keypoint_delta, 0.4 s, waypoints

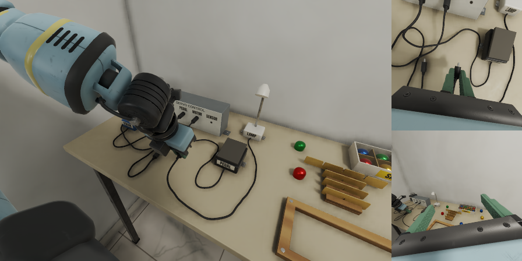R 393 12 -119, 13 7 99, 98 -18 -12, 110. L -40 338 337, 22 92 34, 85 -1 -52, 13. Base. Head 33 38. Camera 1242, 0 62 79, 100 0 0

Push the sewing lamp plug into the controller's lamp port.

R500500500 L466471567489501509510501494 B500500500
